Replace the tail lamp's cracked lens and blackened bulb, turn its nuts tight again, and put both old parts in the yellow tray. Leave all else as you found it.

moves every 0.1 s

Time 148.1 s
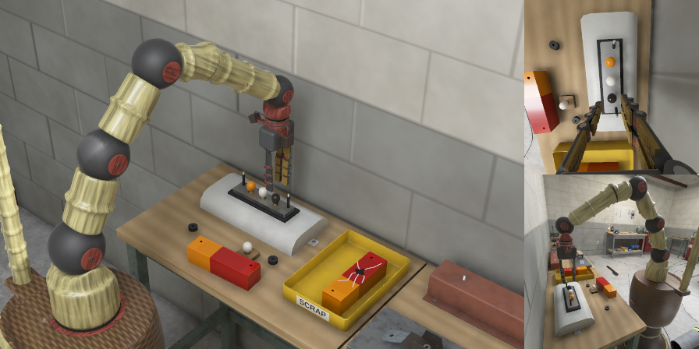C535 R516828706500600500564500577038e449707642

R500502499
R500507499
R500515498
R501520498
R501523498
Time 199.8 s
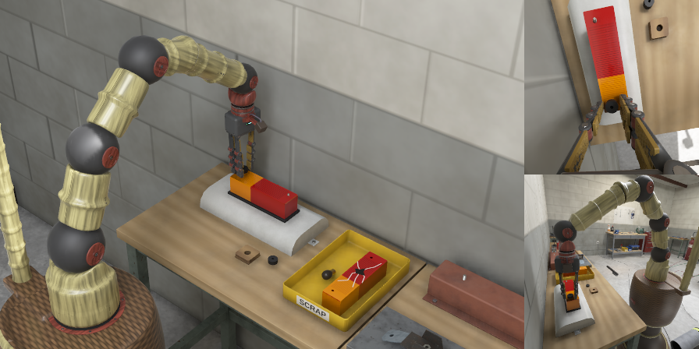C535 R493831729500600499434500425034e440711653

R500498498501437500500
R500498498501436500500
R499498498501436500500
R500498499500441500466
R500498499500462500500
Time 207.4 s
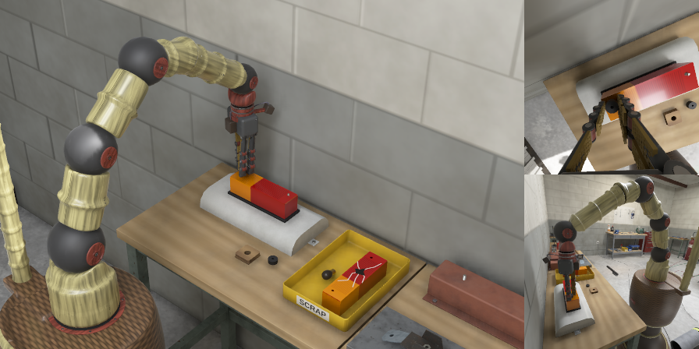C535 R493831729500600500550500413025e440711653

hold
hold
hold
hold
hold
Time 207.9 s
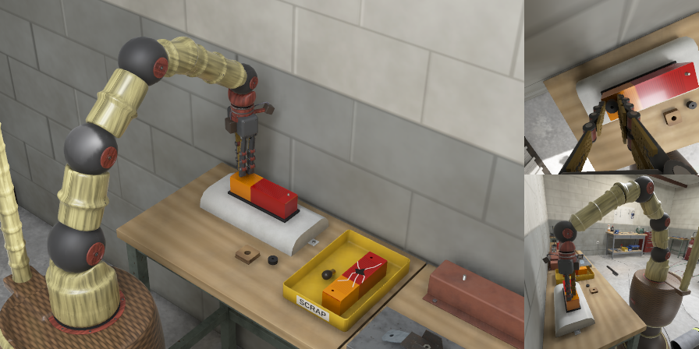C535 R493831729500600500550500413024e440711653

hold
hold
R500498498500525500500
R500498498500550500500
R500498498500563499500
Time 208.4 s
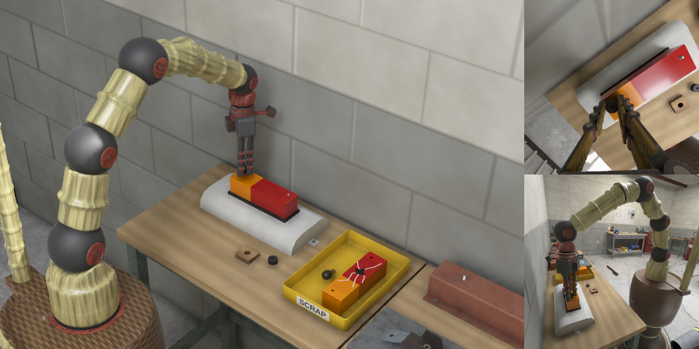C535 R493831729500600500519500402024e440711652

R500498498500564499500
R500498498500564500500
R500498498500564500500
R500498498500564500500
R500498498500564500500
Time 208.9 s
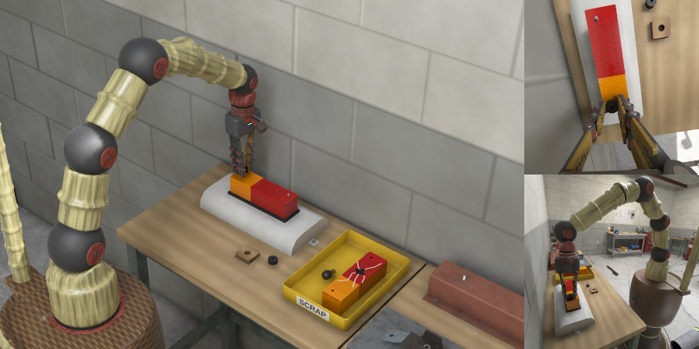C535 R493831729500600500420500440024e440711652

R500498498499564500500
R500498498499564500500
R499498498499563500500
R499498498500563500500
R499498498500564499500
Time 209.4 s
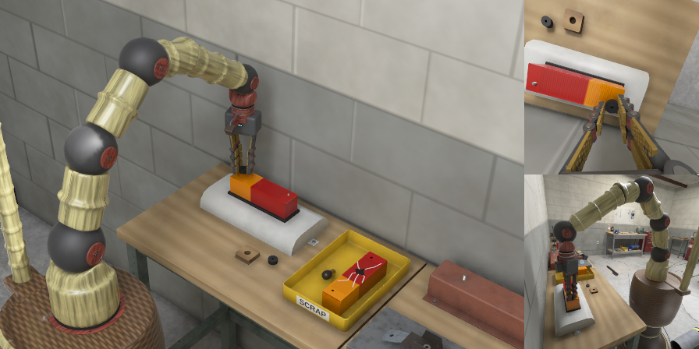C535 R493831728500600500411500546024e440711652

R499498498499564499500
R499498499499564500500
R500498499499564500500
R500498499499563499500
R500498499499563499500
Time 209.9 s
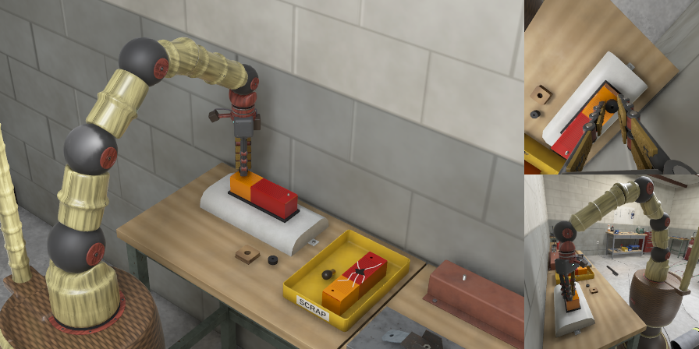C535 R493831728499600500504500600024e440711652

R500498499499564500500
R500498499500564500500
R500498499500564500500
R500498499500564500500
R500498499499563500500
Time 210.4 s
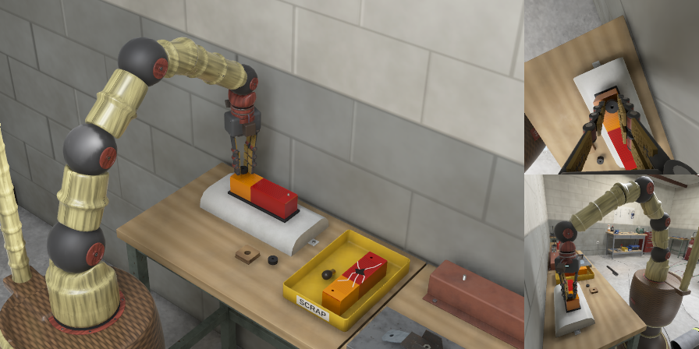C535 R493831728500600501592500539024e440711652

R500498499499559500510
R500498499500539500500
R500498498500516500500
hold
hold
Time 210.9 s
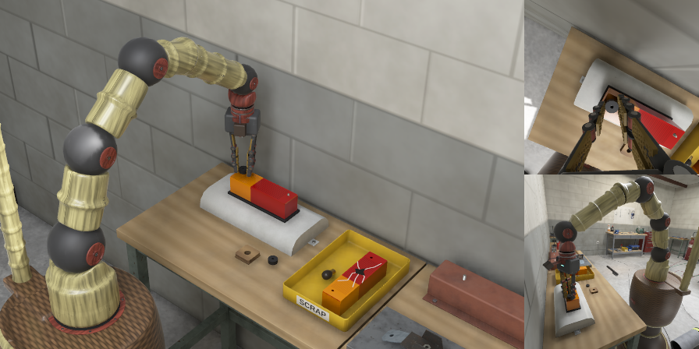C535 R493831729500600500599500484028e440711652

hold
hold
hold
R500498499500475500500
R500498499500450500500
